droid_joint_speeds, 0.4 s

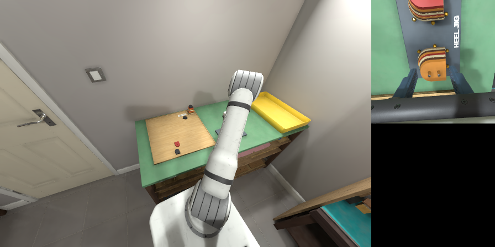R joints 48 46 93 0 41 46, 450 -438 890, 0 0 -100, -100 8 0, 57. Torso joints 544. Base. Head -25 45. Camera -2 116 1578, 64 -30 -71, -42 -91 0

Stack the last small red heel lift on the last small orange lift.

[0.00, -0.04, 0.00, 0.00, 0.04, 0.00, 0.48, 0.000, 0.000, 0.000, 0.000, 0.00, 0.00]
